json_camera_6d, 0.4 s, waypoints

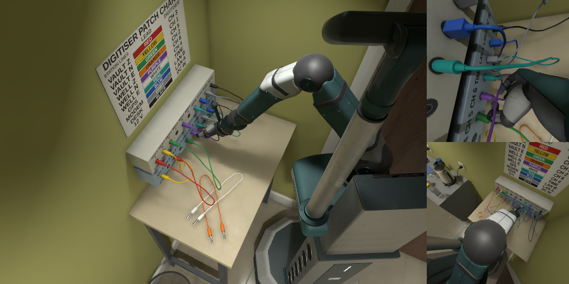R -60 -23 1269, -86 38 34, 33 -8 94, 11, tips 17 29 107, 17 65 108, 6 44 70. Base. Camera 2004, -4 -57 -82
{"arm": {"position": [-0.060, -0.023, 1.269], "rotation": [-0.378, -0.924, 0.060, 0.334, -0.075, 0.940], "gripper": 0.011, "thumb": [0.017, 0.029, 0.107], "index": [0.017, 0.065, 0.108], "middle": [0.006, 0.044, 0.070]}, "base": [0.000, 0.000, 0.000]}

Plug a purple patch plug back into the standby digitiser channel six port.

{"arm": {"position": [-0.057, -0.023, 1.269], "rotation": [-0.379, -0.923, 0.062, 0.333, -0.074, 0.940], "gripper": 0.010, "thumb": [0.018, 0.029, 0.107], "index": [0.017, 0.065, 0.108], "middle": [0.006, 0.044, 0.078]}, "base": [0.000, 0.000, 0.000]}
